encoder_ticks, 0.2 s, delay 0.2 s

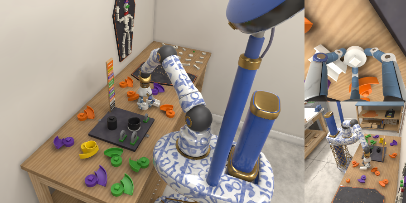R joints 42 57 -1 81 1 42 -58, 462 -370 19, -1 0 -100, 97 26 -1, 52, tips 0 -34 146, 29 17 147, -30 17 147. Torso joints 576. Base. Camera -30 819 999, 28 -75 -59, -93 -38 5
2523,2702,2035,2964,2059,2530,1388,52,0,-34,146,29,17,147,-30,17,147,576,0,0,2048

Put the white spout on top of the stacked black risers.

2514,2672,2034,2983,2058,2540,1396,34,0,-6,134,-4,-3,128,5,-3,127,576,0,0,2048
